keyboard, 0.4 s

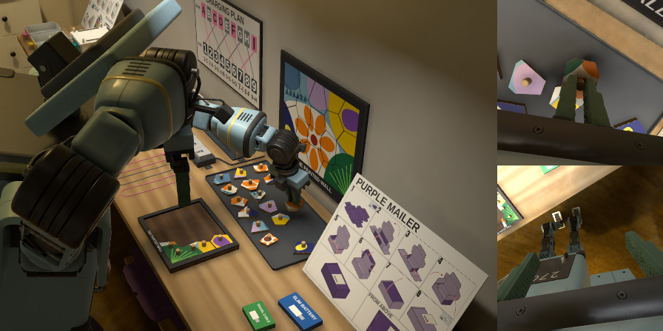R -124 579 848, 0 100 0, 22 0 -97, 110. L 128 1000 1365, 19 96 18, 69 0 -72, 11. Base. Camera 1873, 0 54 84, 100 0 0

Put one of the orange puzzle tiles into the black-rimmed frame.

L> a63 f1 s23 e39 x3
